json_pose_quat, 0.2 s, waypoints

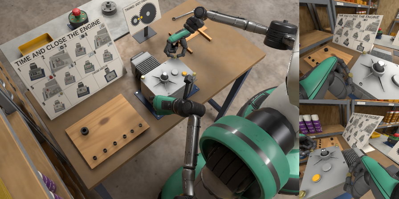R 515 -97 1002, -45 37 -82, 64 77 -1, 4, tips 18 34 107, 18 62 108, 7 44 74, -10 40 66, -21 39 59. L 391 90 1000, 44 -37 -82, -65 -76 0, 3, tips 18 -33 106, 18 -60 108, 7 -43 73, -10 -40 66, -21 -39 59. Base. Camera 5 471 1926, 39 -32 -87, -63 -78 0
{"right": {"position": [0.515, -0.097, 1.002], "rotation": [0.286, -0.327, -0.895, -0.100], "gripper": 0.004, "thumb": [0.018, 0.034, 0.107], "index": [0.018, 0.062, 0.108], "middle": [0.007, 0.044, 0.074], "ring": [-0.010, 0.040, 0.066], "little": [-0.021, 0.039, 0.059]}, "left": {"position": [0.391, 0.090, 1.000], "rotation": [0.103, 0.895, -0.329, 0.283], "gripper": 0.003, "thumb": [0.018, -0.033, 0.106], "index": [0.018, -0.060, 0.108], "middle": [0.007, -0.043, 0.073], "ring": [-0.010, -0.040, 0.066], "little": [-0.021, -0.039, 0.059]}, "base": [0.000, 0.000, 0.000]}

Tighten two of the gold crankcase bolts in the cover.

{"right": {"position": [0.515, -0.098, 1.002], "rotation": [0.285, -0.328, -0.895, -0.100], "gripper": 0.002, "thumb": [0.018, 0.037, 0.106], "index": [0.018, 0.062, 0.107]}, "left": {"position": [0.390, 0.089, 1.000], "gripper": 0.000, "thumb": [0.019, -0.049, 0.097], "index": [0.021, -0.044, 0.097], "middle": [0.007, -0.043, 0.071], "ring": [-0.010, -0.040, 0.063], "little": [-0.020, -0.039, 0.056]}}
